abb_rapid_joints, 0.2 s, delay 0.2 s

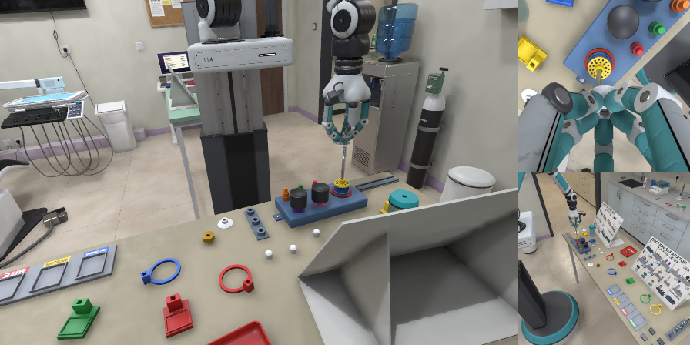R joints -34 36 113 0 31 -144, 459 272 1062, 0 0 -100, -100 3 0, 12, tips 0 -14 146, 14 -5 145, 8 11 145, -8 11 145, -12 -4 145. Torso joints 914. Base. Camera 1064 8 1319, -87 7 -48, 12 99 -7
MoveAbsJ [-34.0,36.3,112.9,0.0,30.8,-144.2], vmax, fine, tool0;
g_MoveTo 11.6;
Set_thumb [0.0,-14.0,145.5];
Set_index [13.9,-4.8,144.9];
Set_middle [8.5,11.2,145.3];
Set_ring [-7.9,10.8,145.4];
Set_little [-12.0,-3.7,145.0];
Set_torso [913.6];
Set_base [0.0,0.0,0.0];

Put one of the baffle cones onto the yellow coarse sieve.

MoveAbsJ [-35.4,37.8,112.1,0.2,29.9,-144.2], vmax, fine, tool0;
g_MoveTo 0.0;
Set_thumb [0.0,-5.1,140.3];
Set_index [2.1,-0.8,137.7];
Set_middle [2.9,0.5,139.1];
Set_ring [0.4,-0.4,137.3];
Set_little [-1.4,-0.1,138.4];
Set_base [0.1,0.0,0.0];
